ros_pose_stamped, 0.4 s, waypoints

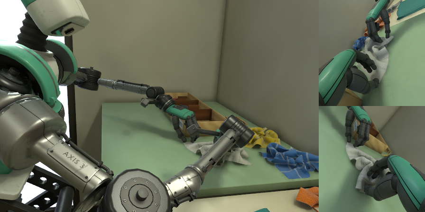R 614 -19 23, 12 32 -94, 34 88 34, 24, tips 15 28 124, 23 66 126, 6 66 125, -10 40 66, -22 39 59. L 566 141 20, 24 -26 -94, -64 69 -35, 21, tips 15 -31 124, 24 -67 126, 7 -67 125, -10 -41 67, -21 -39 60. Base. Camera 261 -688 377, 22 94 -26, 98 -21 4
right_pose: {position: {x: 0.6137, y: -0.0186, z: 0.0228}, orientation: {x: 0.182, y: 0.968, z: 0.170, w: 0.030}}
right_gripper: {position: 0.0236}
right_thumb: {thumb_x: 0.0153, thumb_y: 0.0276, thumb_z: 0.1245}
right_index: {index_x: 0.0233, index_y: 0.0662, index_z: 0.1258}
right_middle: {middle_x: 0.0061, middle_y: 0.0662, middle_z: 0.1252}
right_ring: {ring_x: -0.0099, ring_y: 0.0403, ring_z: 0.0659}
right_little: {little_x: -0.0217, little_y: 0.0394, little_z: 0.0594}
left_pose: {position: {x: 0.5665, y: 0.1405, z: 0.0198}, orientation: {x: -0.359, y: 0.916, z: -0.169, w: 0.063}}
left_gripper: {position: 0.0213}
left_thumb: {thumb_x: 0.0154, thumb_y: -0.0309, thumb_z: 0.1236}
left_index: {index_x: 0.0236, index_y: -0.0672, index_z: 0.1255}
left_middle: {middle_x: 0.0068, middle_y: -0.0670, middle_z: 0.1253}
left_ring: {ring_x: -0.0097, ring_y: -0.0406, ring_z: 0.0665}
left_little: {little_x: -0.0209, little_y: -0.0391, little_z: 0.0596}
base: {forward: 0.0000, left: 0.0000, turn_left: 0.000}

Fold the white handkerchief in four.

right_pose: {position: {x: 0.6144, y: -0.0182, z: 0.0201}, orientation: {x: 0.183, y: 0.967, z: 0.176, w: 0.030}}
right_gripper: {position: 0.0275}
right_thumb: {thumb_x: 0.0150, thumb_y: 0.0235, thumb_z: 0.1245}
right_index: {index_x: 0.0233, index_y: 0.0671, index_z: 0.1258}
right_middle: {middle_x: 0.0062, middle_y: 0.0661, middle_z: 0.1251}
right_ring: {ring_x: -0.0101, ring_y: 0.0402, ring_z: 0.0658}
right_little: {little_x: -0.0213, little_y: 0.0389, little_z: 0.0589}
left_pose: {position: {x: 0.5673, y: 0.1406, z: 0.0116}, orientation: {x: -0.353, y: 0.923, z: -0.143, w: 0.053}}
left_gripper: {position: 0.0556}
left_thumb: {thumb_x: 0.0132, thumb_y: 0.0009, thumb_z: 0.1242}
left_index: {index_x: 0.0236, index_y: -0.0716, index_z: 0.1255}
left_middle: {middle_x: 0.0068, middle_y: -0.0713, middle_z: 0.1253}
left_ring: {ring_x: -0.0097, ring_y: -0.0406, ring_z: 0.0660}
left_little: {little_x: -0.0214, little_y: -0.0397, little_z: 0.0587}
base: {forward: 0.0000, left: 0.0001, turn_left: 0.000}
